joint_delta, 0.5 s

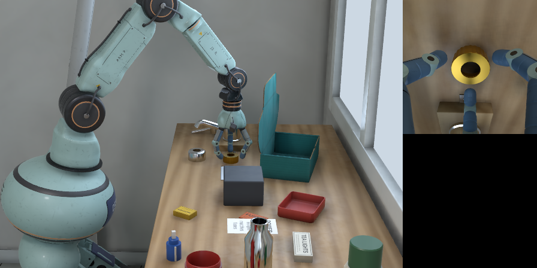R joints -18 22 109 -5 38 -126, 415 148 30, 0 1 -100, -84 54 0, 63, tips 0 -39 146, 34 19 147, -34 20 146. Torso joints 184. Base. Camera 225 -1808 749, 5 95 -32, 100 -5 0

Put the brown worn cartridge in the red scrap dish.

R490432472504595691501t500500500i500500500m500501500 B500500500
